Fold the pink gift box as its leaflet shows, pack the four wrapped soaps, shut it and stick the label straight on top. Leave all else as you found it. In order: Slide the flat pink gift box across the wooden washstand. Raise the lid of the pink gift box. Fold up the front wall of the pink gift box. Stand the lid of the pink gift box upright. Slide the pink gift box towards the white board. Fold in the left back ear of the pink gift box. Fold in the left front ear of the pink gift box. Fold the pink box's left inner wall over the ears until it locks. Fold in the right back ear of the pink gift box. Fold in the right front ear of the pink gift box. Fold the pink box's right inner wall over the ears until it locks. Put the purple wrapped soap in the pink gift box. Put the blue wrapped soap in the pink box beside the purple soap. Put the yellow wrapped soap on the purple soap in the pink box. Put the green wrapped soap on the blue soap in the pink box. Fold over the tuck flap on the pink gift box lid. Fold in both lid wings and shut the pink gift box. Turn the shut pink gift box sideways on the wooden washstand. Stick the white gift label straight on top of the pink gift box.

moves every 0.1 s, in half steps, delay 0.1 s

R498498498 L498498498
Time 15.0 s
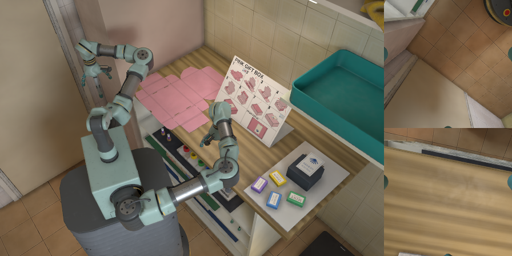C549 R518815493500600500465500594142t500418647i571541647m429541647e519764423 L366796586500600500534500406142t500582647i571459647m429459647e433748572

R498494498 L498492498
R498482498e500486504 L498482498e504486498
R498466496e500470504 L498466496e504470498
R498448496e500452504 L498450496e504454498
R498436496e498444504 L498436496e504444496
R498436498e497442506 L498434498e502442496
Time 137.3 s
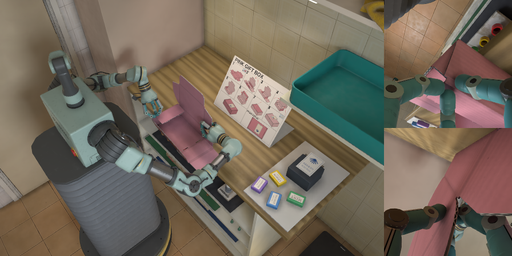C549 R500822535443520579418492443000t500490644i503503641m493504643e482810440 L439827558529588462490543590008t500517641i509492639m494496637e361804598

L484504496507500469500t500506502i509497504m489494506
L484504496507500469500t500506503i510496505m489494506
L488504499506500476500t500506503i510495505m487493506
Li508496504m490494505
Lt500502501i509497504
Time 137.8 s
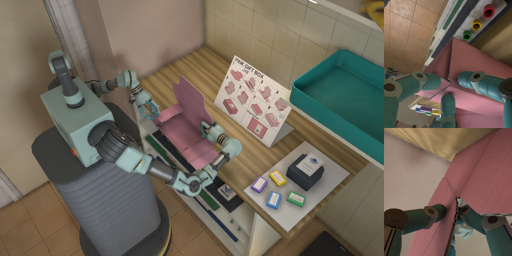C549 R500822535443520579418492443000t500490644i503503641m493504643e482810440 L437827558547582466498539592025t500523645i515490643m481489645e349813591

Li510497504m498499501
R500498498500500500500 L500498498500500500500i511498504m502501499
Li512498504
Li513498504m503502499
hold
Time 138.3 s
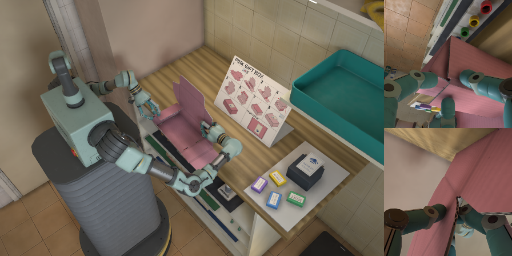C549 R500822535443520579418492443000t500490644i503503642m493504643e482810440 L437827558549581467499538592033t500524646i518488646m477487647e348813590

Li511498502
Li510498502
R496510496498500500500 L496504496t500501500i510498502m501501499
R495520493496498500500 L496508496500500504500
R493524493494498501500 L496510496
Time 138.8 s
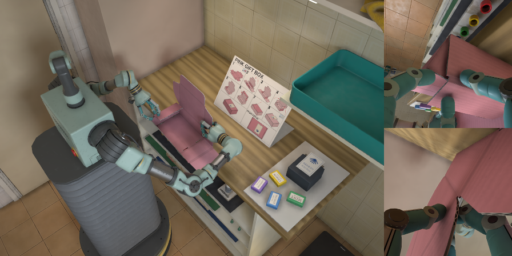C549 R500822535443519580418492443000t500490644i503503641m493503643e482810440 L437827558549581467499538592034t500525646i522487647m478487647e348813590

hold
R495518493 Li512499503
R495518493496500500500 Lt500499500
Li513499504m503501500
Li514499504
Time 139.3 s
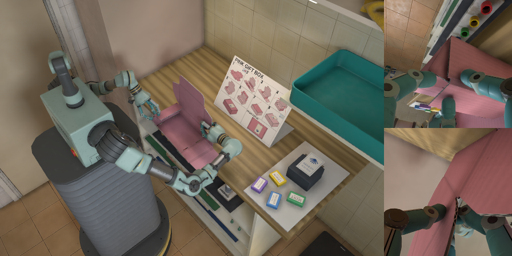C549 R500822535442520579419492443000t500490644i503503641m493503643e482809440 L437827558549581467498539592034t500525646i519487646m477487646e348813590

hold
L500508496493502507500i515499504m504501500
L500506498482504516500i516499504
L502504500473504526500i516499504
L500502500469506529500m504502499
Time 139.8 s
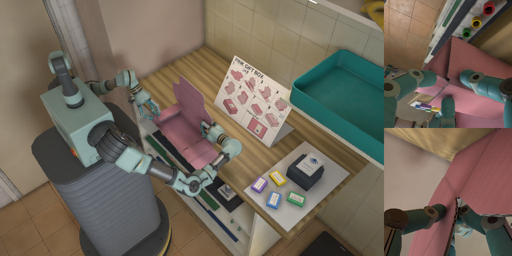C549 R500822535443520579418492443000t500490644i503503641m493503643e482810440 L437827558547581465498541591033t500525646i520488646m477487647e349812591

R497518494 L492502495478508522500i514499503
L483502486491512509500i512498502
L480504482505510492500i502499499e481516486
L482506482514504479500i491500497m505503498e469534467
L487508487519500472500i489501497
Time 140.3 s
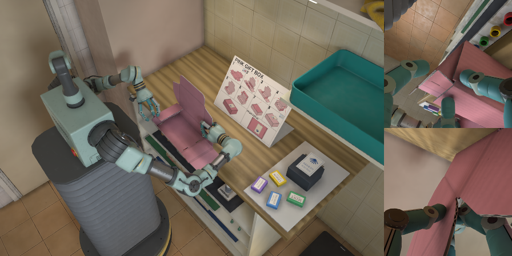C549 R500822535442519579418492443000t500490644i503503641m493503643e482810440 L435827557536579451498553585042t500525646i534487649m477487647e351808595

L491508489521498468500i491501498
L493508491521498466500
L495508491521496466500m505501499
L495508491521496466500i499500500
L495508491521496468500e451548419
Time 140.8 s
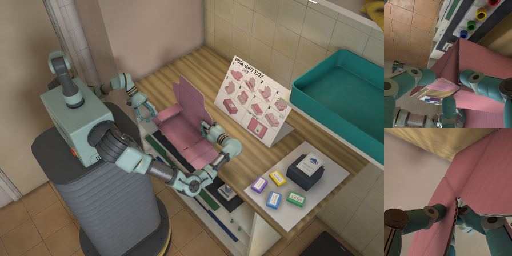C549 R500822535442520579418492443000t500490644i503503641m493503643e482810440 L434828556555575463508540591034t500525646i522487646m479489646e341817584

L503508494514492479500
L516504500504484496500m500499500
L526502502499482514500m497499501
L530502505498484524500t500501500
L526502504499488528500m495500501
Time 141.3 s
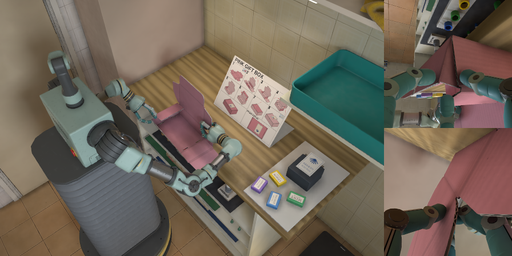C549 R500822535443520579418492443000t500490644i503503641m493503643e482810440 L435829556565571474505531595031t500525646i522487646m483488645e337824574

L524502506499490528500m493501501
L520502504500494522500m491500503
L514504503499496514500t500499501m489500504
L508506499499498508500m487499505
L506506499m484502505
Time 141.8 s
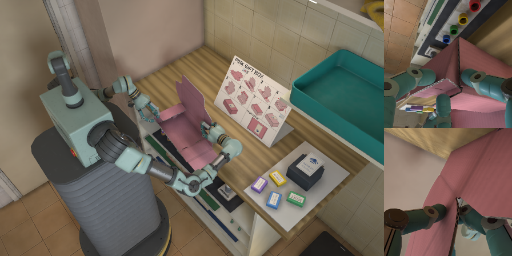C549 R500822534443520580418492443000t500490644i503503641m493503643e482809440 L438829557555581477494531595031t500527647i522487646m487486643e349819583

Lt500498500m482502505
Lm481503505
L504504500498502498500m479503505
L498502504495504491500m478503506
L493500505491504485500t500497499m478501506e461520470
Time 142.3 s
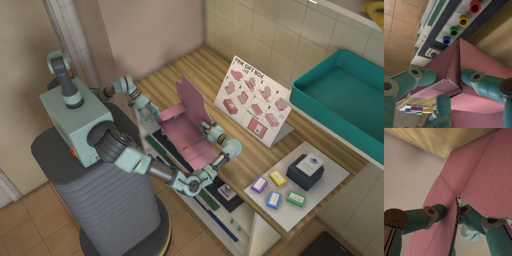C549 R500822534443520580418492443000t500490644i503503641m493503643e482809440 L438829557554581477494531595032t500527647i522487646m485486644e349819583

L494498503488502479500m477502505
L494496499488498475500
L496496500487496471500t500496499m483501502
L500496500490492475500m488500501
L508498505493488485500m492501500
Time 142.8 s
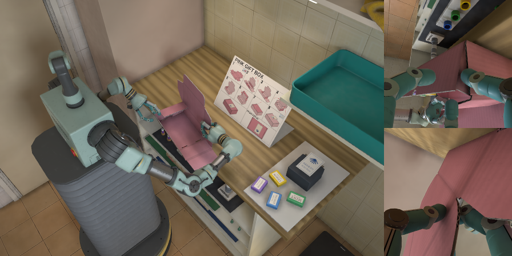C549 R501822534443520580418492443000t500490644i503503641m493503643e482809440 L437828558567569471500538592040t500526647i522487646m469488649e339823575

L512498503497488494500t500496498m495502500
L512498503m498503500
Lm499503500
Lm500503500
Lm502503499
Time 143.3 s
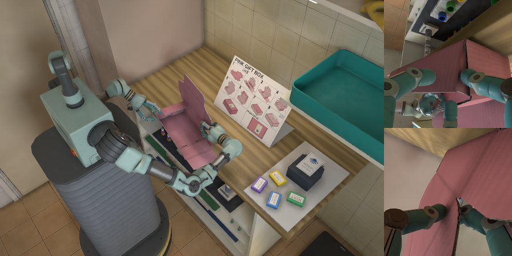C549 R501822534443520580418492443000t500490644i503503641m493503643e482809440 L438828559572565474497540592040t500526646i522487646m470487649e336826569

L504500496m503503499
L500500496m504503499
L490502495t500496499m504502499
L480504496m505502499
L470508499m504500499
